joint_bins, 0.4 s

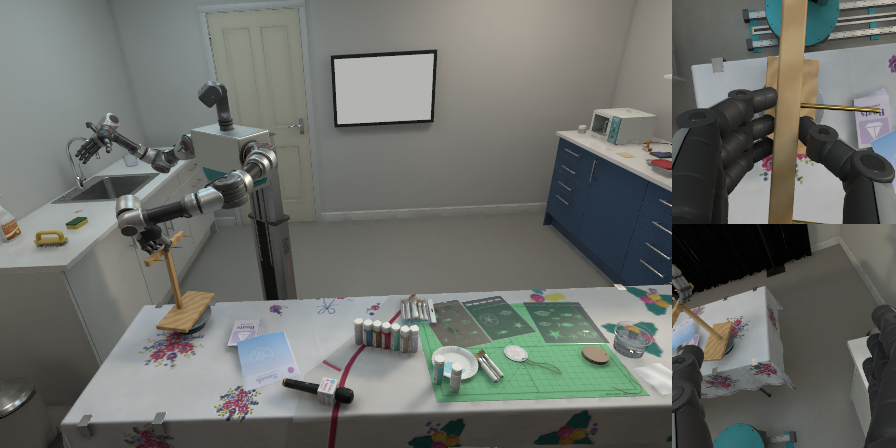R joints -1 63 47 102 -71 86 -110, 454 -490 614, 68 59 -44, 55 -80 -21, 126, tips 0 -75 145, 23 74 147, 0 74 147, -23 74 147. L joints 90 35 -98 69 -64 95 151, 562 192 373, -39 -21 -90, -47 88 0, 12, tips 0 17 145, 23 -13 147, 0 -13 146, -23 -13 147. Torso joints 828. Base. Camera 1142 1556 1081, -68 -59 -44, -63 77 -5

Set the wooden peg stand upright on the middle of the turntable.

128 128 128 128 128 128 128 255 128 128 128 128 128 128 128 128 128 128 128 128 127 129 128 129 127 126 128 0 128 128 128 128 128 128 128 128 128 128 128 128 128 128 128 128
